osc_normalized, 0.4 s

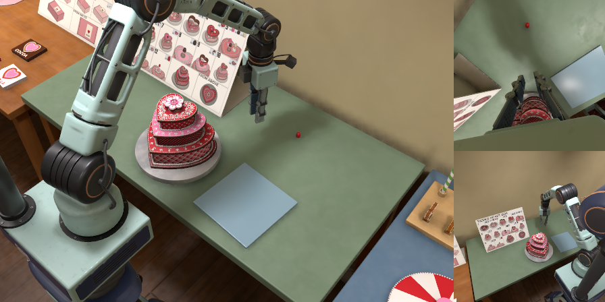R 566 -37 124, -1 0 -100, -46 -89 0, 26. Base. Camera -253 -627 1074, 51 44 -74, 65 -76 -1

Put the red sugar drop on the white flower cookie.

[0.371, -0.322, -0.301, 0.003, -0.005, 0.035, 0.63, 0.000, 0.000, 0.000]
